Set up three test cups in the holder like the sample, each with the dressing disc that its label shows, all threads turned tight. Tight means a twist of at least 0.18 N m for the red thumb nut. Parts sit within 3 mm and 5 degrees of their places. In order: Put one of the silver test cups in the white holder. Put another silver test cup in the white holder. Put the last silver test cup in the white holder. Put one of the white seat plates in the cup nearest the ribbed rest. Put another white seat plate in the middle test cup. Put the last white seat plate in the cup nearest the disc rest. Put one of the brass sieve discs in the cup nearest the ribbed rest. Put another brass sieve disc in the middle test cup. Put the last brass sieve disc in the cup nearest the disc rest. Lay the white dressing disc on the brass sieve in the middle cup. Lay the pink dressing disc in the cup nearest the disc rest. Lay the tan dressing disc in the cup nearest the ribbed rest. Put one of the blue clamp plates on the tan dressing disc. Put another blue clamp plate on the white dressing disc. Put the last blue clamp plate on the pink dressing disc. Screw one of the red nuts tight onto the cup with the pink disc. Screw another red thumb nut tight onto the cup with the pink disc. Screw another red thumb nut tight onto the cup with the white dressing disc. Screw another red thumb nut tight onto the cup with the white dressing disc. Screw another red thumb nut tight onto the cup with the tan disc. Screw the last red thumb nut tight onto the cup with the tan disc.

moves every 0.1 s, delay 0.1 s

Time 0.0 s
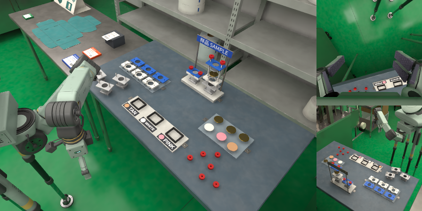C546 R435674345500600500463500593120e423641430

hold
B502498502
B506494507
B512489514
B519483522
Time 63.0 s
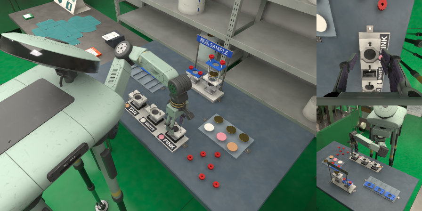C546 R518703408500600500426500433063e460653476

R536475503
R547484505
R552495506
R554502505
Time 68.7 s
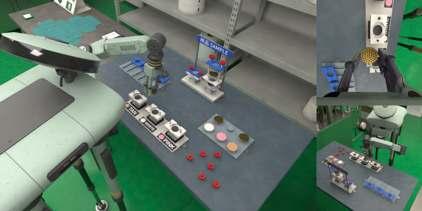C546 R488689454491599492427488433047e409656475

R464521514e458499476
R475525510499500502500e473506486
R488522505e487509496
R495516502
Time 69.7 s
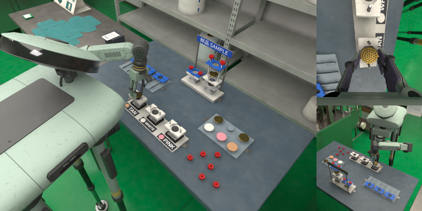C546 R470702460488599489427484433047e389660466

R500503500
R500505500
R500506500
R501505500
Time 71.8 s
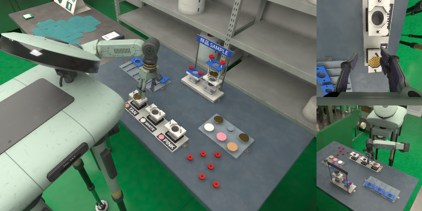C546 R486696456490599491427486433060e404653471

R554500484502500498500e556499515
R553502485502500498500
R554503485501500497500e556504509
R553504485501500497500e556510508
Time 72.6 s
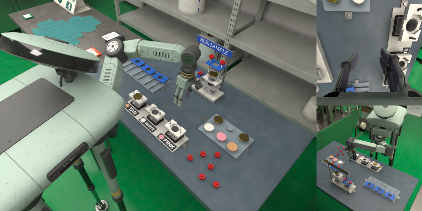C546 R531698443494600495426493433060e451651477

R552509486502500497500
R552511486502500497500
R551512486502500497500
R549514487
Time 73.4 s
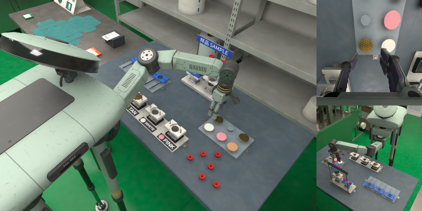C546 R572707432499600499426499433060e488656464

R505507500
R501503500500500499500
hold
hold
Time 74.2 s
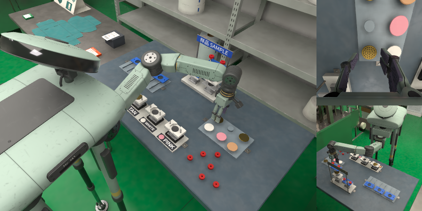C546 R575712431500600500426500433060e491658463

R500513500
R500510500
hold
hold
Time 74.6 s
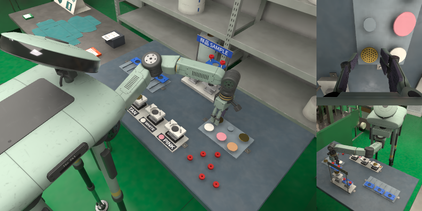C546 R574717431500600500426500433060e491661464

hold
R500500500500500500484
hold
hold
hold
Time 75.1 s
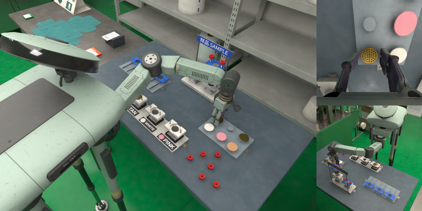C546 R574718431500600500426500433055e491661465

hold
hold
R500500500500500500496
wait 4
R500493500
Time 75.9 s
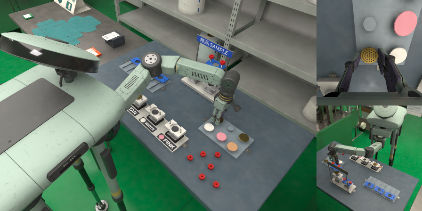C546 R574718431500600500426500433047e491661465

R497486501
R487477504
R475472507499500501500
R463472510498500502500
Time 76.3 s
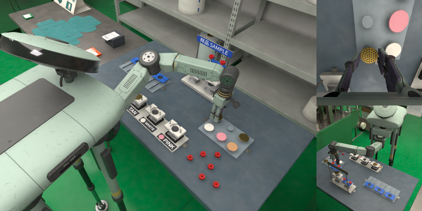C546 R571711432500600500426500433047e488658465

R456475511498500503500
R452480510498500503500
R449483509498500503500
R447486507497500503500
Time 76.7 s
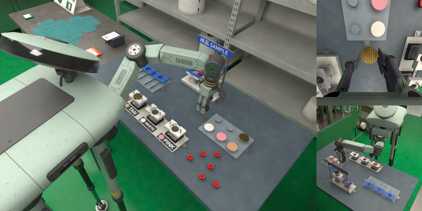C546 R552701436497600498426497433047e473652471

R446488505497500503500
R446490503498500503500
R446492501498500504500
R445495499497500504500
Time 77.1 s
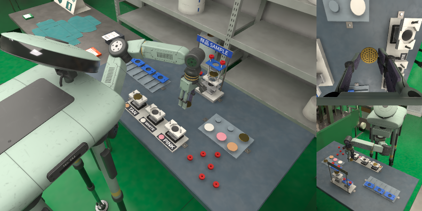C546 R529696438495600495426493433047e453650477

R446497497497500503500
R446500495497500503500
R449504494498500504500
R456510493498500503500
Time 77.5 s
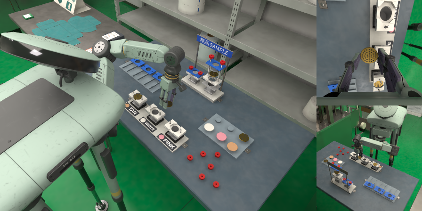C546 R507695437491599491427488433047e433652479

R465514494498500502500
R479514496
R492512498
R498507499500500501500
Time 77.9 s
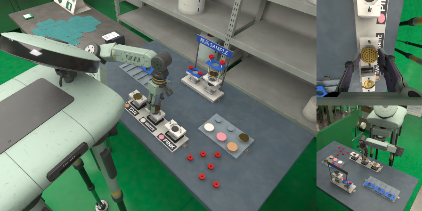C546 R494700435489599490427485434047e421657479

hold
R500500500
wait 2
R500502500
R500504500
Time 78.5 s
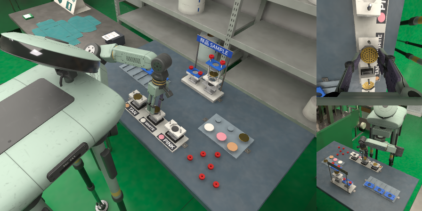C546 R494702435489599490427485433047e421658479

R500504500
R500504500
R500504500
R500504500
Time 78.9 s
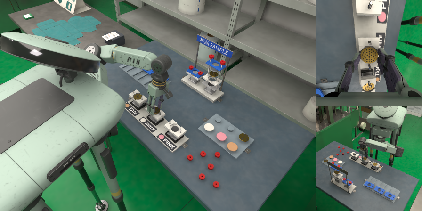C546 R494704435488599490427484433047e421658479

R500503500
R500502500
R500501500
R500501500500500500510
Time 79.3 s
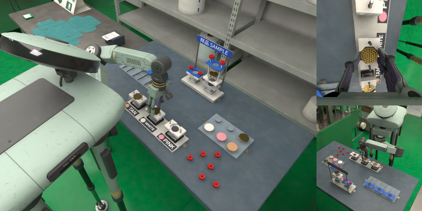C546 R494705435489599490427485434047e421659480

hold
hold
hold
hold
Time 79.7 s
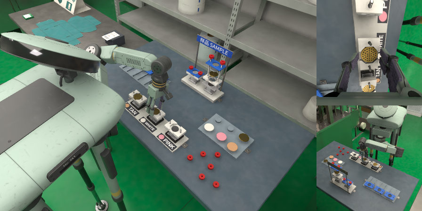C546 R494705435489599490427485434057e421659480

hold
R501493500
R503486499
R513483496e514485496
R526483492501500499503
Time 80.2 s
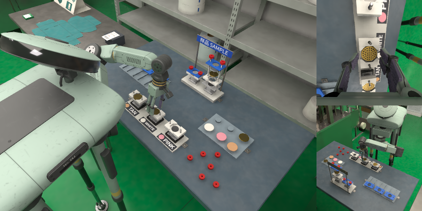C546 R494702434489599490427485433057e421658479

R541486488
R549491485501500498500
R553495484502500498500e559498499
R553498484502500498500e560505498
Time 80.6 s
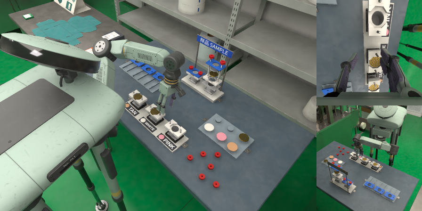C546 R510696430490599491427486433060e437650477

R553501484501500498500
R554502484502500497500
R554503485502500497500e554510488
R554504484502500497500e554515486
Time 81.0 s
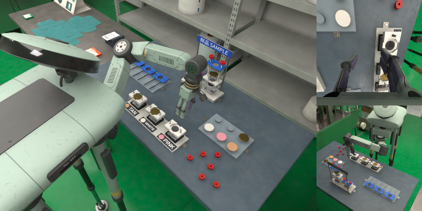C546 R532696423492599493426489433060e462650474

R554507484
R553506484502500497500
R553507485
R554508485502500497500
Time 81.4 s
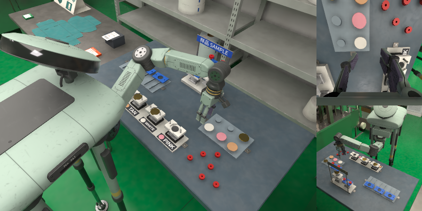C546 R555698416494600495426492433060e484654466

R553510485502500497500
R553510484502500497500
R553512485502500497500
R550514486
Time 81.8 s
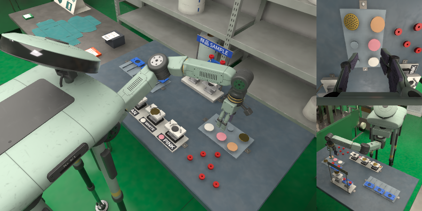C546 R578701410497600498426496433060e501656452

R545516487501500497500
R536516490
R523515494501500498500
R513512497
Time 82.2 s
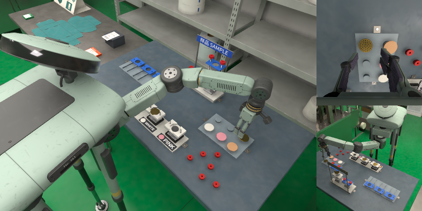C546 R597707404499600499426498433060e514662437

R505507500
R501503501
hold
hold
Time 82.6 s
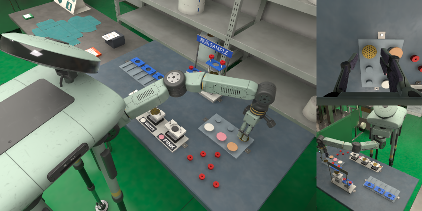C546 R600710403500600500426500433060e516663434

R500504500
R500509500
R500514501
R500515501
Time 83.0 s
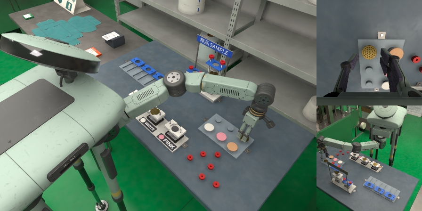C546 R600712403500600500426500433060e516664435

R499513500
R500509499
R500505500
hold
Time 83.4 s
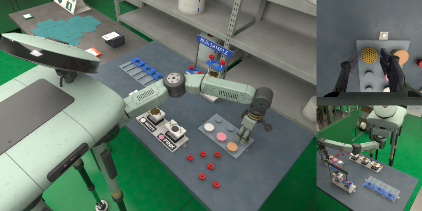C546 R600717403500600500426500433060e516667436

hold
R500499500500500500484
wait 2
R500500499
hold
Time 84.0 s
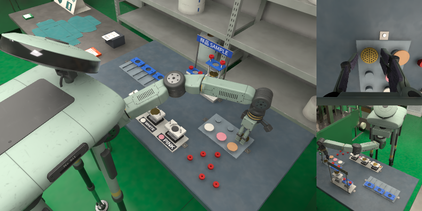C546 R600718403500600500426500433059e516667437

hold
hold
hold
R500500500500500500496
hold
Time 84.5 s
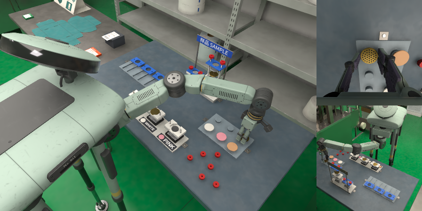C546 R600718403500600500426500433047e516667436

hold
hold
hold
R499494500
R496486501
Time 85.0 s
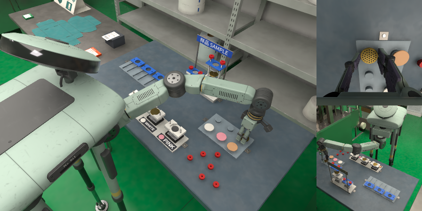C546 R600717403500600500426500433047e516667436

R485477501
R472472502499500501500
R460472503498500502500
R452475503498500503500
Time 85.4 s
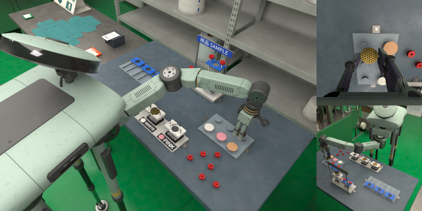C546 R591708404500600499426499433047e512662441

R450478503498500503500
R448480504498500504500
R446483504498500504500
R446485504497500503500
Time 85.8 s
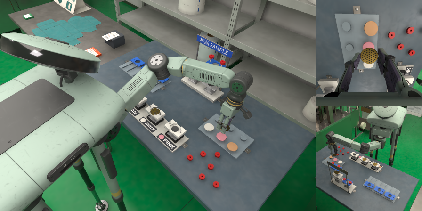C546 R570699405497600497426495433047e499655454

R445487503497500503500
R446490503498500504500
R444492504498500504500
R445495504497500504500
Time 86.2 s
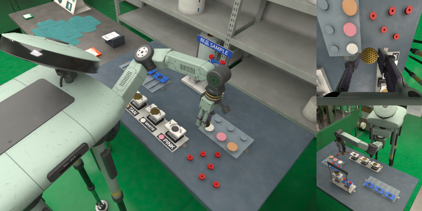C546 R547694406494600494426491433047e484651464

R445500504
R448505503498500503500
R456513502498500503500
R469519502498500503500
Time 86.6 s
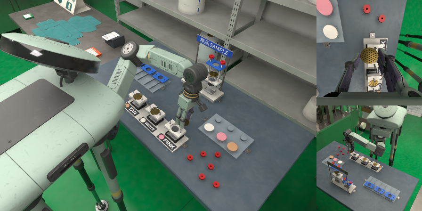C546 R525694408491599491426487434047e468652473

R482519501
R493514500
R498507500
R500502500
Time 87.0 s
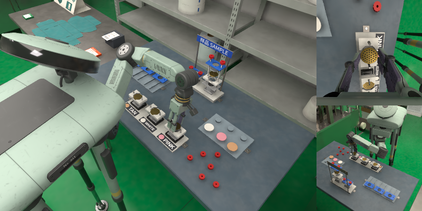C546 R518701408488599490427484434047e462656477

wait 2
R500501500
R500503500
R500504500
R500504500
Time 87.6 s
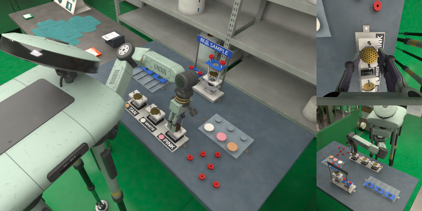C546 R518702408488599490427484434047e462657477

R500504500
R500504500
R500504500
R500503500
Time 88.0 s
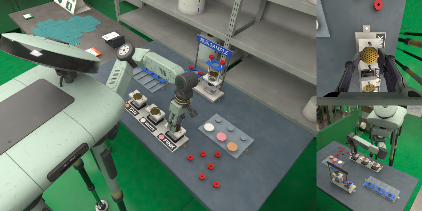C546 R518704408488599490427484434047e462658478

hold
hold
R500500500500500500510
hold
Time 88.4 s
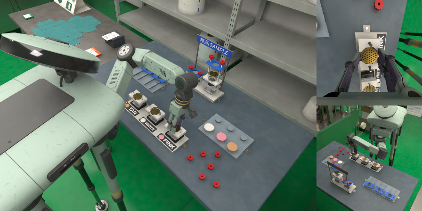C546 R518705408489599490427484434047e462658478

hold
hold
hold
hold
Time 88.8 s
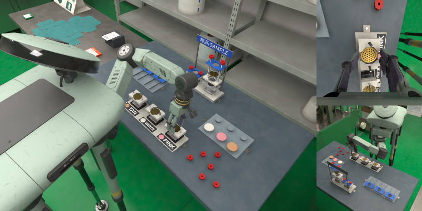C546 R518705408488599490427484434057e462658478

R500494500
R502487500
R509482502501500499500
R520481505501500499503
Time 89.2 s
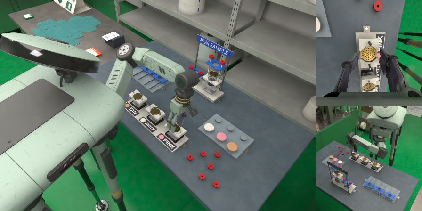C546 R519701408489599490427485434057e462657477

R534486508502500498500
R544496510503500496500
R550505512504500496500
R550511512504500496500
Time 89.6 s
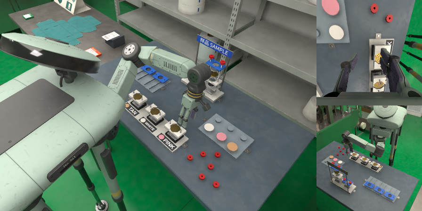C546 R534697412492599493426489433060e469654473

R549516512504500495500
R546519511504500495500
R538520509503500496500
R530520507502500497500
